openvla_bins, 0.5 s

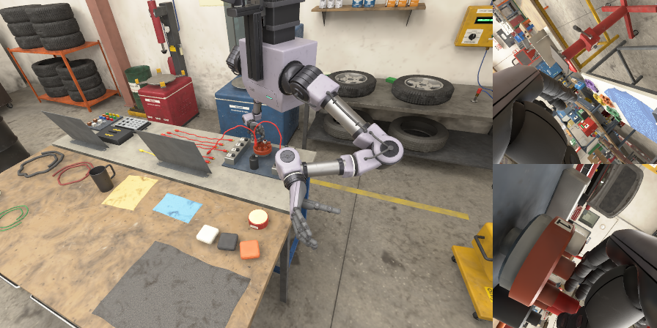R 63 -159 1673, -26 71 -65, 96 9 -27, 24, tips 15 27 124, 22 66 126, 5 66 126, -11 41 63, -27 38 57. L 210 170 691, 76 49 -43, 64 -70 32, 96, tips 15 12 123, 26 -105 124, 5 -106 125, -16 -106 122, -40 -102 103. Base. Camera 1019, -8 -79 -61

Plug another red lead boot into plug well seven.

117 91 149 140 99 116 61 128 128 128 128 128 128 128 128 128 128 127 129 128 128 129 128 128 128 128 128 128 255 128 128 128 128 128 128 128 128 128 128 128 128 128 128 128 128 128 128
